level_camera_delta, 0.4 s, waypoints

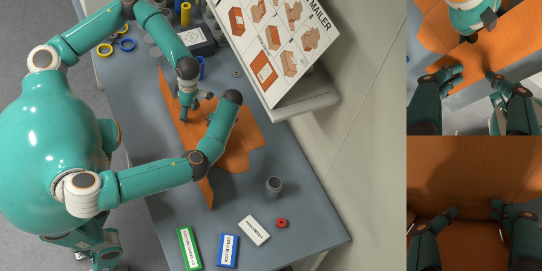R 73 1637 989, -33 93 -16, 51 3 -86, 60, tips 0 -39 145, 12 38 146, -12 38 147. L 6 1500 1028, 0 100 0, -25 0 -97, 40, tips 0 29 145, 12 -27 147, -12 -28 147. Base. Camera 1662, 3 85 53, 100 -4 0

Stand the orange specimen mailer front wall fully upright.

R514490501502499502501t500500500i500502502m500499500 L495511497502499492501t500500500i500499499m500501500 B500500500
